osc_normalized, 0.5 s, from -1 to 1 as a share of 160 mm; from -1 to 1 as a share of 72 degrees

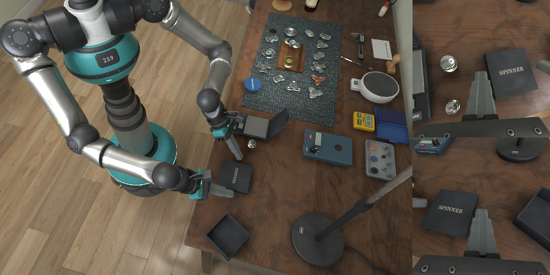R 548 152 30, 35 68 -64, 81 -56 -15, 0. L 451 252 29, 55 21 -81, 59 -78 20, 0. Camera 796 -74 866, -46 27 -84, 50 87 0

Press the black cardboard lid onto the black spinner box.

[-0.055, 0.057, -0.065, 0.000, 0.000, 0.000, 0.96, 0.052, -0.056, -0.054, 0.000, 0.000, 0.000, 1.00]
